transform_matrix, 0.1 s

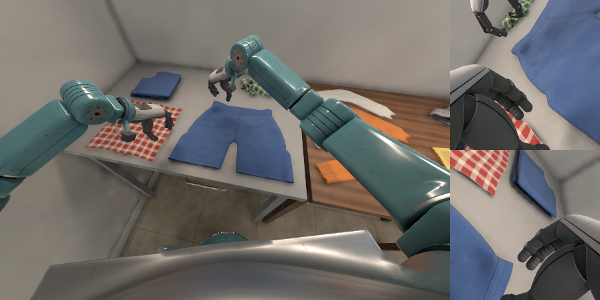R 671 -44 909, 14 -12 -98, 65 76 0, 45, tips 15 17 124, 21 77 125, 4 77 125. L 508 177 902, 4 4 -100, -78 63 -1, 45, tips 15 -17 124, 21 -77 125, 4 -77 125. Base. Head -6 57. Camera 156 -7 1303, 54 -5 -84, -10 -100 0
right matrix: -0.746 0.651 0.137 0.671 0.639 0.759 -0.124 -0.044 -0.185 -0.005 -0.983 0.909; gripper: 0.045; thumb: 0.015 0.017 0.124; index: 0.021 0.077 0.125; middle: 0.004 0.077 0.125
left matrix: -0.626 -0.779 0.037 0.508 -0.778 0.627 0.038 0.177 -0.053 -0.005 -0.999 0.902; gripper: 0.045; thumb: 0.015 -0.017 0.124; index: 0.021 -0.077 0.125; middle: 0.004 -0.077 0.125
base: 0.000 0.000 0.000
head: -0.098 0.998

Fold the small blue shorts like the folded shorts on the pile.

right matrix: -0.753 0.643 0.139 0.676 0.632 0.766 -0.118 -0.041 -0.183 -0.001 -0.983 0.903; gripper: 0.046; middle: 0.004 0.077 0.126
left matrix: -0.731 -0.681 0.043 0.500 -0.680 0.732 0.037 0.170 -0.057 -0.002 -0.998 0.897; index: 0.021 -0.078 0.125
head: -0.097 0.998
